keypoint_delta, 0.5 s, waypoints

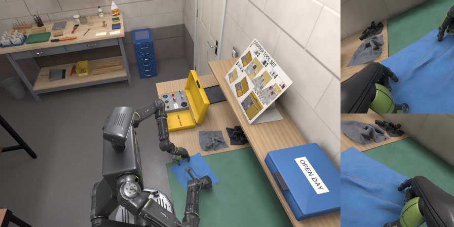R 130 1383 660, -12 97 19, 89 1 46, 55, tips 15 1 125, 15 97 125, 7 44 74, -10 40 66, -22 39 59. L 17 1381 821, 7 97 -22, -92 -2 -38, 35, tips 15 -13 124, 15 -82 126, 6 -43 74, -10 -40 66, -21 -39 59. Base. Camera 1397, -4 73 68, 100 6 0

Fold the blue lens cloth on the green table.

R502502501490499493505501503t500493500i499505500m500500500l500500500 L499503501493500495506501503t500503500i499492500m500500500l500500500 B500500500
